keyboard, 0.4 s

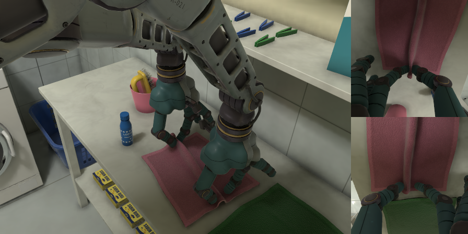R 136 723 609, -3 100 5, 83 0 56, 33, tips 0 -32 231, 37 164 206, 0 29 234, -37 164 207. L 10 699 818, 7 100 -1, -79 5 -61, 1, tips 0 20 232, 37 -124 232, 0 -10 235, -37 -124 232. Camera 753, 0 60 80, 100 -1 0

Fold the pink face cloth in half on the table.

R> x11 thumb 0 4 1 middle 0 -4 1 L> x1
